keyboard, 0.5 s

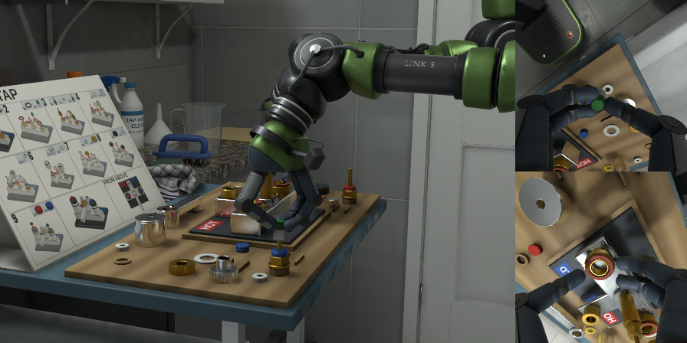R 45 294 1321, 0 100 4, 65 3 -76, 34, tips 0 -27 129, 12 25 131, -12 24 130. L 30 289 969, -1 100 -1, -86 -1 -51, 5, tips 0 11 128, 12 -11 130, -12 -11 130. Base. Camera 379, 0 21 98, 100 0 0

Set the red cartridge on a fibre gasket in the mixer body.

R> d82 r14 w62 k1 e1 z2 index 0 0 -1 L> a28 r15 w103 e7 x4
